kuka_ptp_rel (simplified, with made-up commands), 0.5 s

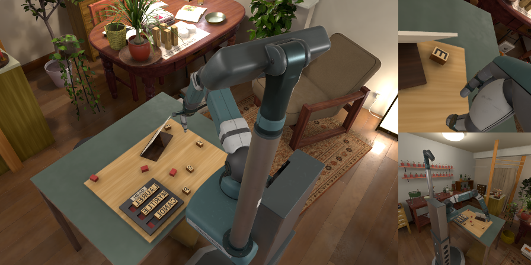R joints 30 65 84 7 5, 590 -282 76, -17 16 -97, 81 -55 -23, 21, tips 15 22 124, 15 72 125, 7 43 75. Torso joints 800. Base. Camera -221 559 1247, 45 -53 -72, -75 -66 3

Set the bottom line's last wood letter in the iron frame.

PTP_REL {A1 -4.30, A2 16.79, A3 -36.55, A4 23.60, A5 -4.74}
GRIP(20.3)
